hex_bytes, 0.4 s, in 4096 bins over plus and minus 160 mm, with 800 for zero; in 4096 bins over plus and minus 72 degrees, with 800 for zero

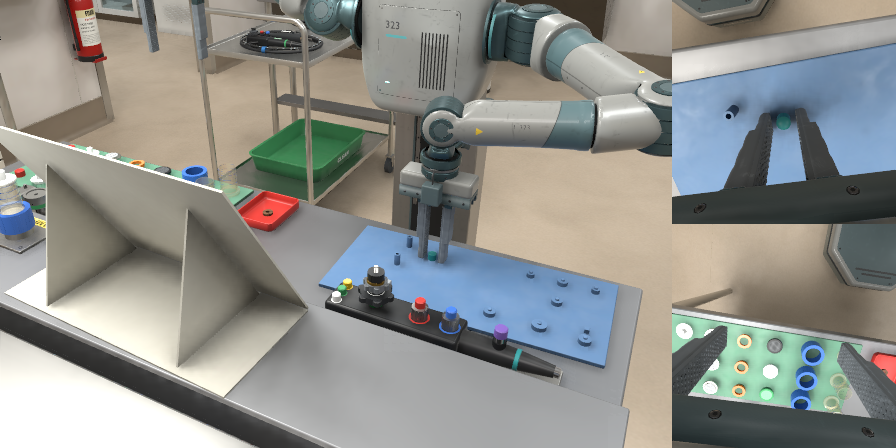R -364 389 1414, 0 100 0, 89 0 -45, 128. L 172 647 963, 0 100 0, 88 0 -47, 28. Base. Camera 1520, -1 52 86, 100 1 0

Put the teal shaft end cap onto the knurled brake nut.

8008008008008008000007FE800806800800800FFF800800800
